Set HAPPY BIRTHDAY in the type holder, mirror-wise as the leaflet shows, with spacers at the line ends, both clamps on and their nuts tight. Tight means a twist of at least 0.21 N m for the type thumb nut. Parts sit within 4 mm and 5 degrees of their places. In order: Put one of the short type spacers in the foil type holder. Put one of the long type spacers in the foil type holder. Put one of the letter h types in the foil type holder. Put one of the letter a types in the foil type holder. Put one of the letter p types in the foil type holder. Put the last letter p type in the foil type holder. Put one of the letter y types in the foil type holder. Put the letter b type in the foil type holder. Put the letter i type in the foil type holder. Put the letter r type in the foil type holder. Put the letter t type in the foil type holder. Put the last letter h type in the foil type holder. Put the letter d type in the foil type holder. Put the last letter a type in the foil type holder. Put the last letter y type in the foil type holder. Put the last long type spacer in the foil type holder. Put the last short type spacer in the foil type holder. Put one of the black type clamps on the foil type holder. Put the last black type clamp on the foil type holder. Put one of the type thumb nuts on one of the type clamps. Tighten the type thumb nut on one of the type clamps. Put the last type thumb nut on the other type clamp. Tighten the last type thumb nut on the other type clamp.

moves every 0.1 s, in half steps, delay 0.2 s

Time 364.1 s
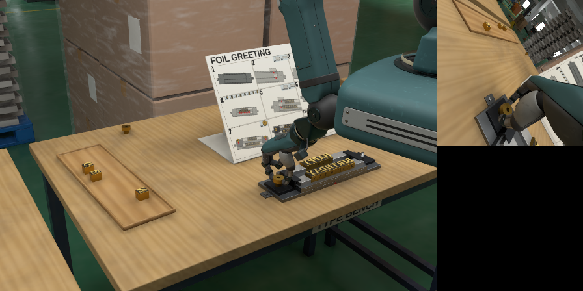C526 R537640500511599513423500564011t516528624i515564625m506544573e538504500

Rm500500497
Rm500500497
R499500498498504501500t506527490m500500497
R499500498495508504500t509527490m500500497
R502500499492514507500t512528489m500500497
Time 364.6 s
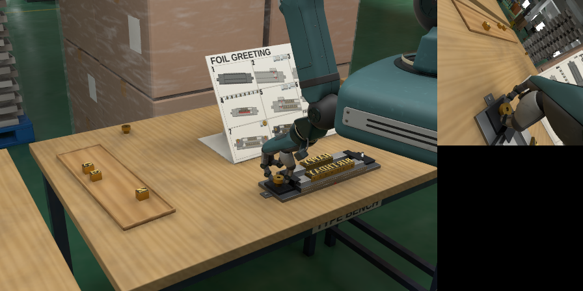C526 R537640500511599513423500564008t510529624i524561625m506543568e538505501

R503498500489520509500
R503498500486526512500t514528489i496476489m500501498
R501498502486528515500
R504498502488528513500t515527489m500501498
R505500503491526513500i505476490
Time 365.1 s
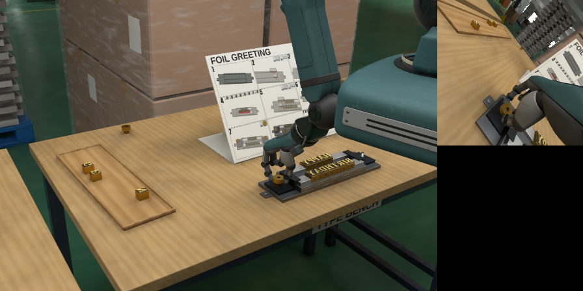C526 R537641500504600504435500576009t511529624i517563625m506544564e539504501

R504500502494520511500
R503498500495512507500t507528489
R500500500497506503500i500473488
Rt504521493i498477491
Rt502507498i500493498
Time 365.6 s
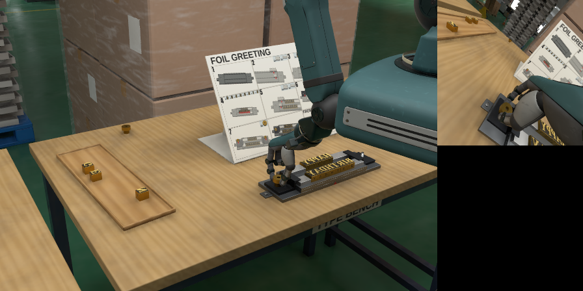C526 R537641500495600497449500586010t518529624i522564625m506545562e541505503

R500498500t501499500i503501500
Rt501497500i502503500
Rt501496500i501505500
Rt500492500i499508500m500499505
Rt499494500i497506500m500499506
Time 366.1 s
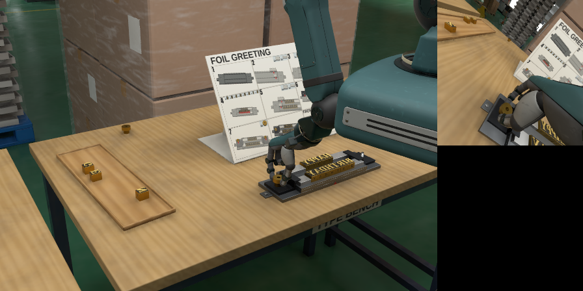C526 R537640500495600497450500586014t517526624i520566625m506545562e541505503

Rt498497500i496503500m500501507
Rm500500506
Ri498500500m500500505
hold
Ri499500500m500500502
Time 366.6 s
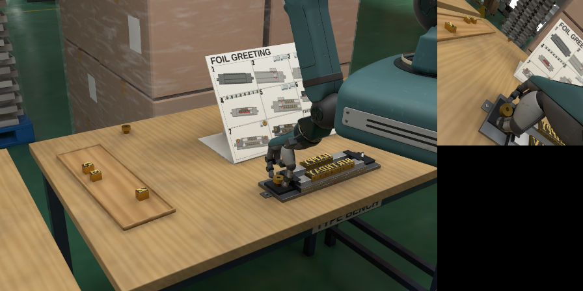C526 R537640500495600497450500586023t516520624i517573626m506544571e541505503

hold
hold
R499500498505492496500
R499500498508480491500
R497500497514466483500
R495500497520456477500
